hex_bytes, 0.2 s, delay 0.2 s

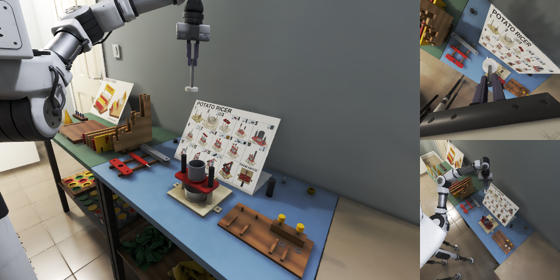R -64 18 772, 0 100 1, 98 0 20, 11. Base. Camera 456, 2 38 92, 100 -6 0

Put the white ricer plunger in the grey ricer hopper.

5EB7F98FD800800800FFF800800800
